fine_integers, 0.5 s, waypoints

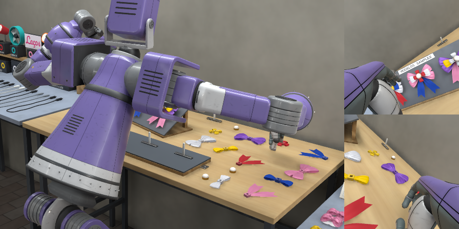R 515 -308 45, -5 15 -99, 85 52 3, 13, tips 17 27 107, 17 66 108, 7 44 74, -10 40 66. L 387 381 249, 0 0 -100, -100 0 0, 96, tips 15 12 123, 21 -106 124, 4 -106 125, -13 -107 122. Base. Camera -953 -992 690, 75 58 -32, 62 -79 3
51467,-30836,4549,-14739,-26343,-1597,1267,1704,2716,10672,1728,6604,10820,658,4362,7378,-1006,4021,6593,38739,38077,24940,-22210,22217,-3,9600,1503,1199,12308,2110,-10566,12424,398,-10620,12530,-1255,-10691,12154,0,0,0

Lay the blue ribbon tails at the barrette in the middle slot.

62514,-43427,3258,-22302,-21081,-1274,1237,1693,2698,10673,1678,6564,10800,657,4368,7394,-1007,4020,6603,38752,38079,24925,-22215,22216,6,9600,1503,1199,12308,2110,-10566,12424,398,-10620,12530,-1255,-10691,12154,-24,-16,-1
